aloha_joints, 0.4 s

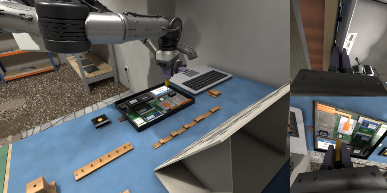R joints 86 25 -96 85 87 -82 77, 579 -101 141, 0 0 -100, -28 -96 0, 16. L joints 53 42 -94 69 -121 -36 101, 639 231 12, 75 -66 0, 0 0 100, 5. Torso joints 300. Base. Camera 659 -672 406, -26 80 -54, 96 26 -7
[0.923, 0.734, -1.635, 1.198, -2.116, -0.637, 1.756, 0.05, 1.494, 0.435, -1.678, 1.477, 1.515, -1.427, 1.336, 0.17, 0.300, 0.000, 0.000, 0.000]

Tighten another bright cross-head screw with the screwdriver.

[0.921, 0.732, -1.634, 1.193, -2.117, -0.642, 1.753, 0.00, 1.472, 0.442, -1.656, 1.487, 1.488, -1.434, 2.315, 0.00, 0.301, 0.000, 0.000, 0.000]
